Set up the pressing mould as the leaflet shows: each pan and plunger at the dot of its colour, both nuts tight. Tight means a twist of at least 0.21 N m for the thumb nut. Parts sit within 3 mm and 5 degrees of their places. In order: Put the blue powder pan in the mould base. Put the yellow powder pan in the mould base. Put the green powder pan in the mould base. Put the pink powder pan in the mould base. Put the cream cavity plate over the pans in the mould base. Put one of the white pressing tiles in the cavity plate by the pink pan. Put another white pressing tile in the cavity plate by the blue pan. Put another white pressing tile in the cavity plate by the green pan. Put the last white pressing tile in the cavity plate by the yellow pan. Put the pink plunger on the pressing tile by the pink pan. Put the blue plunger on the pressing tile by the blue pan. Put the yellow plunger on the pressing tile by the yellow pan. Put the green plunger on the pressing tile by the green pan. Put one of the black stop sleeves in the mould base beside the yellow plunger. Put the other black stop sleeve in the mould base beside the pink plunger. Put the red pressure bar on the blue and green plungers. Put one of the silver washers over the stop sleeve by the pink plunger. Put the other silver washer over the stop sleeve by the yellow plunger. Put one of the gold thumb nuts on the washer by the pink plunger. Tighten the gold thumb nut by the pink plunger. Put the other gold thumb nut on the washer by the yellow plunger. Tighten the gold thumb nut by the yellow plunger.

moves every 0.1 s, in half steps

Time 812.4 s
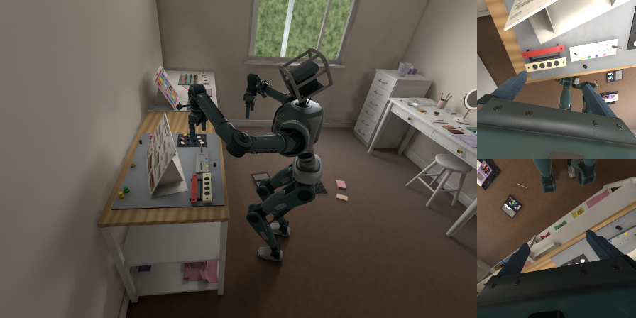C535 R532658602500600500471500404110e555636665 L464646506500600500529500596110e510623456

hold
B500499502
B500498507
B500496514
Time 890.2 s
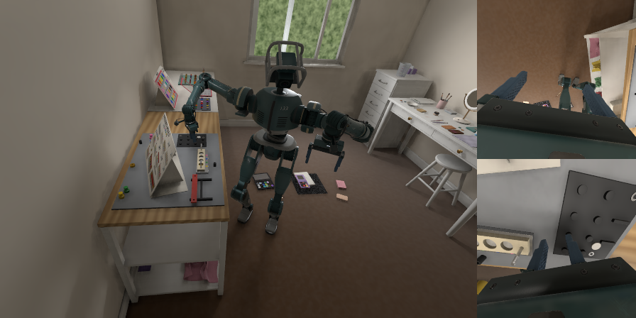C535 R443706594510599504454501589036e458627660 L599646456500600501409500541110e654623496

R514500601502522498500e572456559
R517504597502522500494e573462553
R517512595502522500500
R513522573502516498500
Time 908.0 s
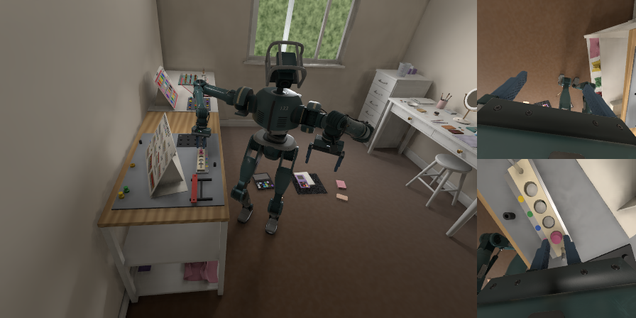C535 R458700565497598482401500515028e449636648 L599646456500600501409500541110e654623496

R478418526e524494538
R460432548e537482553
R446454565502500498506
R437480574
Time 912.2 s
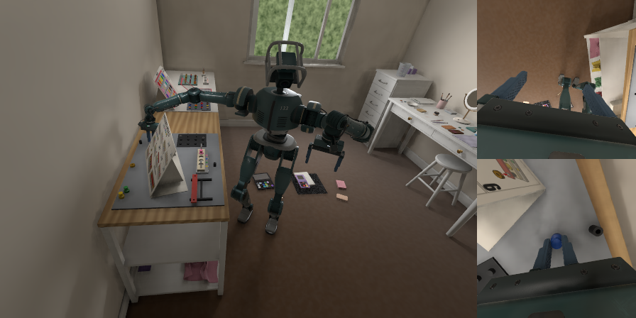C535 R373714592498598483401501516020e442645632 L599646456500600500409500541110e654623496

hold
R500500500500500500494
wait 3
R500482500
R502460502
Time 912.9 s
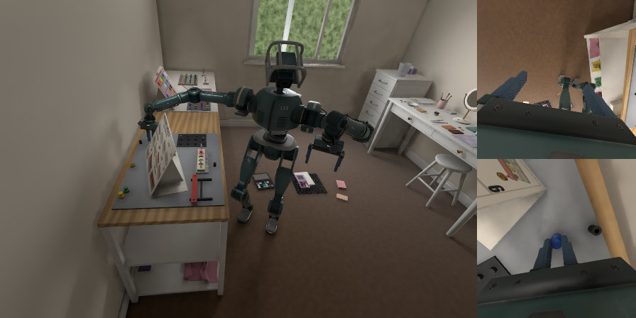C535 R373712592498598482401500516020e442644632 L599646456500600501409500541110e654623496

R511434507
R524420516
R545430534498500500500
R565450546e545468592
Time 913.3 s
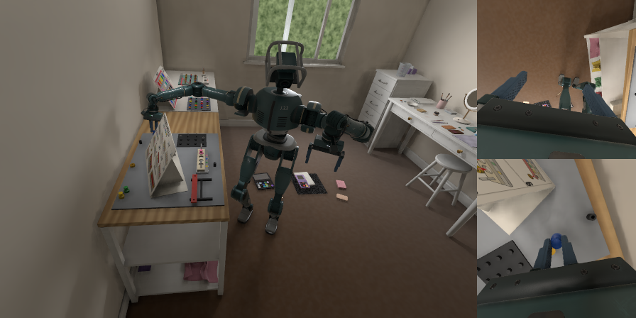C535 R381696597496598482401499516020e446639643 L599646456500600501409500541110e654623496

R580474555498500500500e555472595
R588492554e563468588
R597500545496498498500e568470582
R601502530
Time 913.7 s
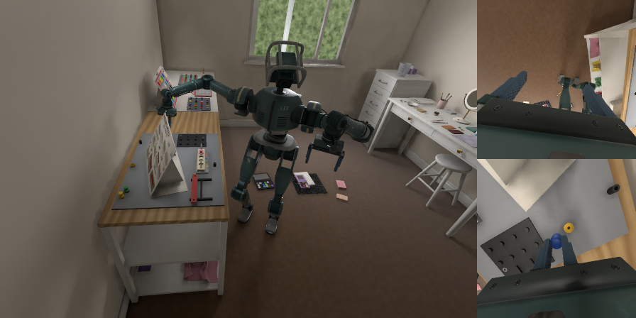C535 R401694608496598480401499516020e460632663 L599646456500600501409500541110e654623496

R601502506496500498500
R601502482
R594502459498500498500
R589502443496500498500e513494507
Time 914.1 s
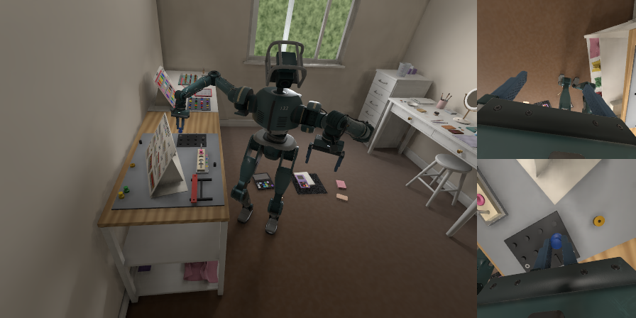C535 R422694602496598479401499516020e471627672 L599646456500600500409500541110e654623496

R582502430e496502496
R573500423496500500500e481508486
R568500417
R564500415496500500500
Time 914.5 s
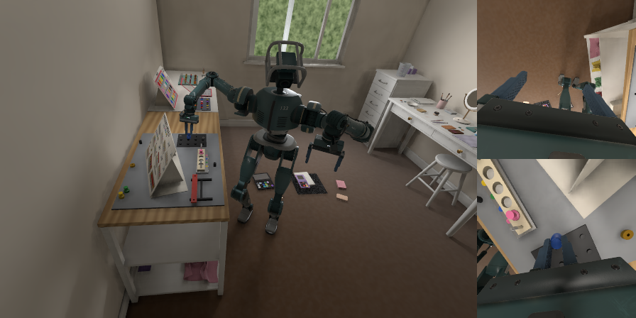C535 R436694587495597477401499516020e467628669 L599646456500600500409500541110e654623496

R562502414
R560500414496500500500
R560502414
R560508414
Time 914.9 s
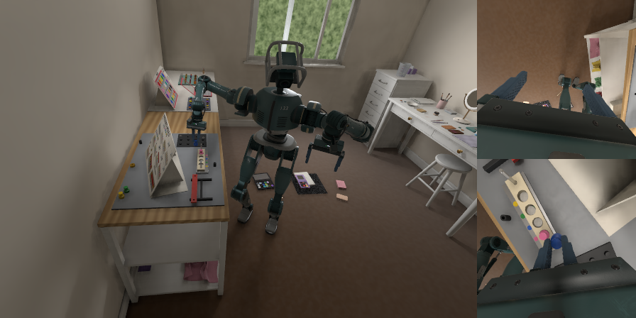C535 R450694568495597475401499516020e455632657 L599646456500600500409500541110e654623496

R553526425498500500500
R544544437496500500500
R527548463
R511540487
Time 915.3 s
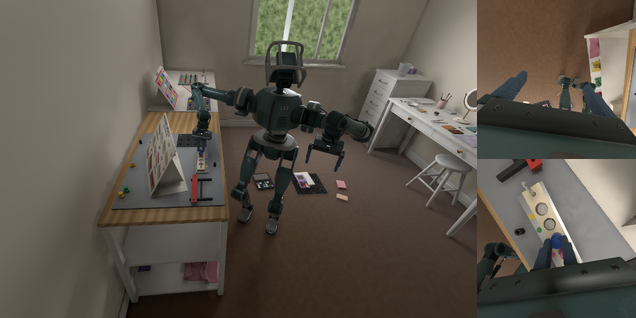C535 R460704555495596473401499516020e446639642 L599646456500600500409500541110e654623496

R502522498
hold
hold
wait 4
R498504500
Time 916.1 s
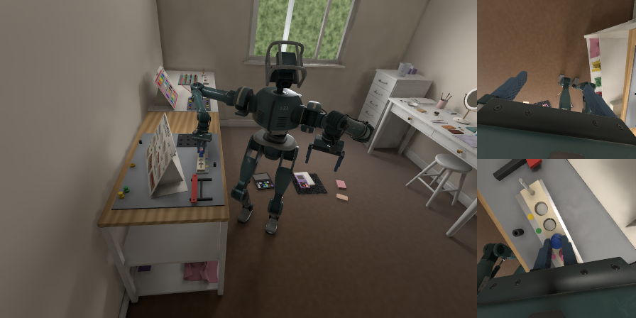C535 R460705555495596473401499516020e445639642 L599646456500600501409500541110e654623496

R498510500
R500512500
R500510500
R500508500
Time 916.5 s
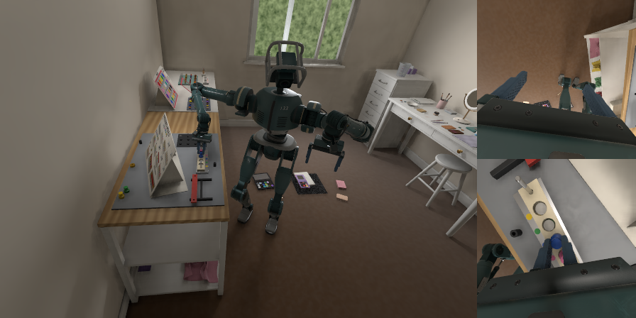C535 R460707555495596473401499516020e445639641 L599646456500600500409500541110e654623496

R500512500
hold
hold
hold
hold
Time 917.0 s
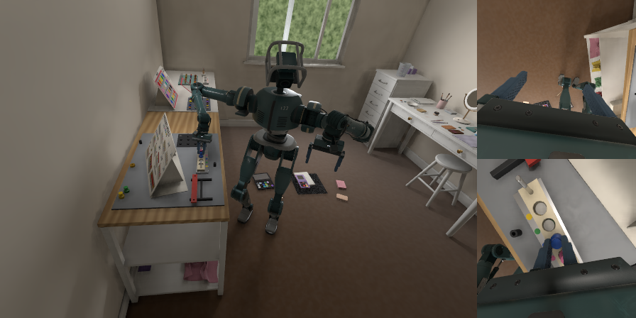C535 R460707555494596472401499516020e445639642 L599646456500600500409499541110e654623496

hold
R500504500
R500498500
R500496500
hold
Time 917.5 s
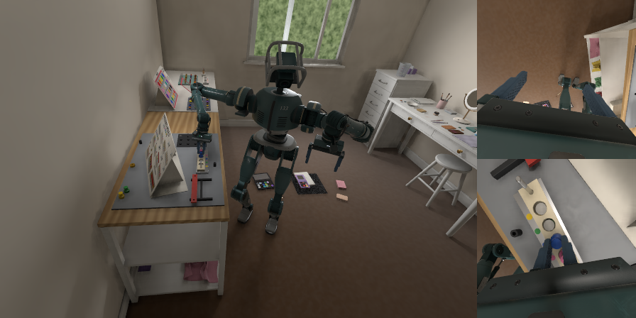C535 R460707555495596473401499516020e445639642 L599646456500600501409500541110e654623496

R500502500
R500508500
R500510500
R500512500
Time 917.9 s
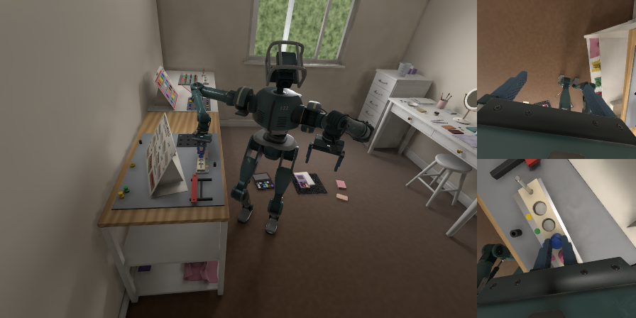C535 R460707555494596473401499516020e445639641 L599646456500600500409499541110e654623496

hold
R500512500
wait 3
R500504500
R500498500
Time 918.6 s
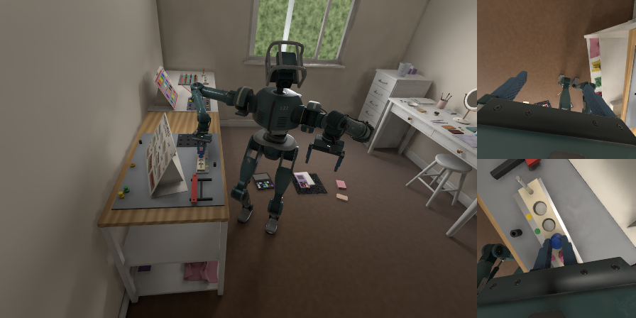C535 R460707555495596473401499516020e445639642 L599646456500600501409500541110e654623496

R500496500
hold
R500502500
R500508500
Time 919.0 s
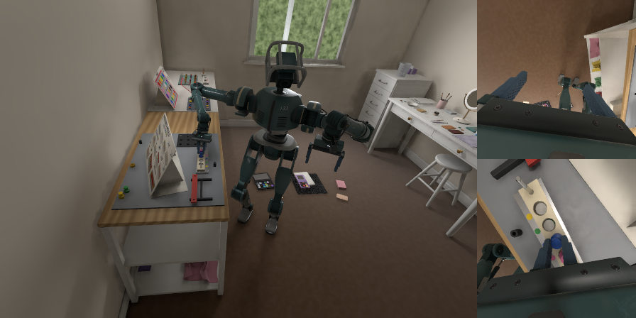C535 R460707555495596473401499516020e445639641 L599646456500600501409500541110e654623496

R500510500
R500512500
hold
hold
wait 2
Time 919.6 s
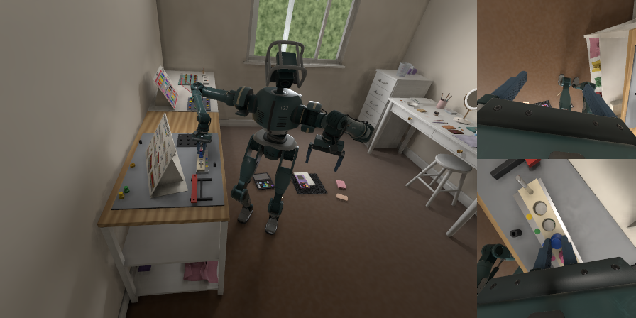C535 R460707555494596472401499516020e445639642 L599646456500600500409499541110e654623496

hold
R500504500
R500498500
R500496500
hold
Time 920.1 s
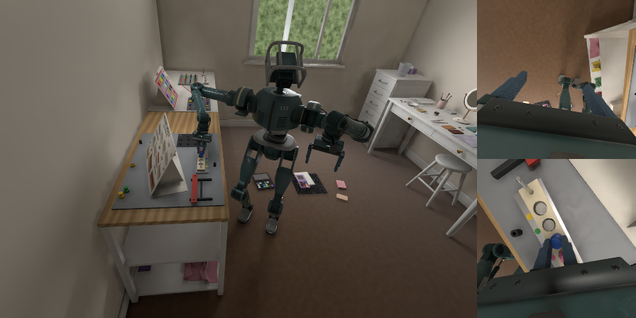C535 R460707555495596473401499516020e445639641 L599646456500600501409500541110e654623496

R500502502
R500508502
R500510500
R498510500
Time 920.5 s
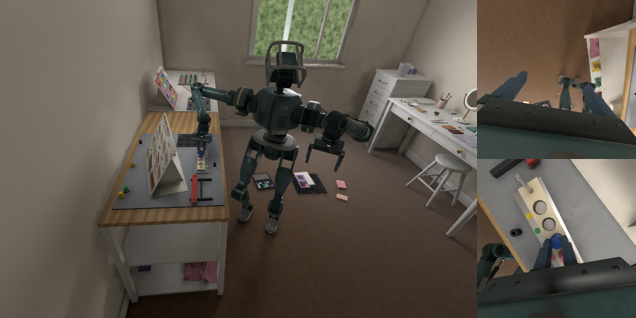C535 R460707555495596473401499516020e445639642 L599646456500600500409499541110e654623496

R498510500
hold
hold
hold
hold
